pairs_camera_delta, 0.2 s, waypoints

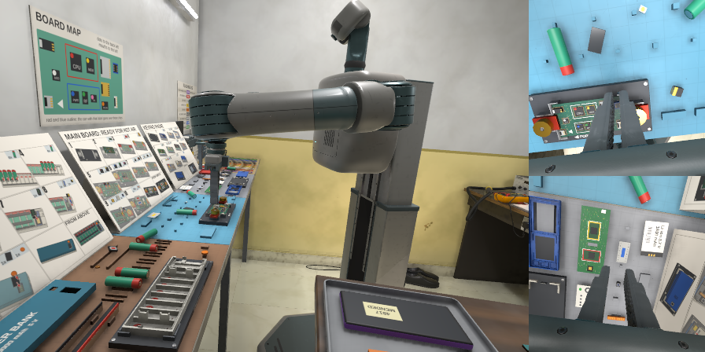R -265 -41 1286, -8 97 21, -100 -8 2, 22. L -176 84 1027, -7 98 21, 3 -21 98, 10. Base. Camera 352, 7 -97 -21

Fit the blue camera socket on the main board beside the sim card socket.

R: position x=+0 y=+0 z=+0 rotation rx=+0.3 ry=+0.7 rz=-0.1 | L: position x=+0 y=+0 z=-1 rotation rx=+0.4 ry=-0.2 rz=+0.1 grip=-1 | base forward=+0 left=+0 turn_left=+0.0
